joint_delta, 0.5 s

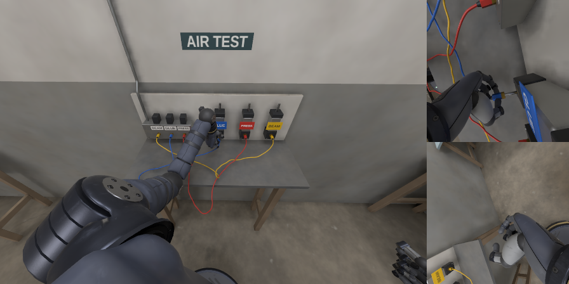R joints -1 28 11 129 44 -82 126, 498 -257 148, 63 74 -25, 27 -51 -82, 13, tips 18 27 107, 18 67 107, 6 43 75, -10 40 66, -21 39 59. L joints 29 23 8 89 23 -106 143, 598 398 77, 72 -31 -62, 51 -37 78, 2, tips 16 -34 106, 20 -57 107, 6 -45 62, -10 -43 56, -22 -42 51. Torso joints 787. Base. Head 39 42. Camera 115 53 605, 57 47 -67, 63 -77 0

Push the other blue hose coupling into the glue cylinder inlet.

R500500500500500500500501t500500500i500500500m500500500r500500499l500500500 L517504497470498511490498t502490495i501510495m500500501r500501500l501501501 B500500500 E500500
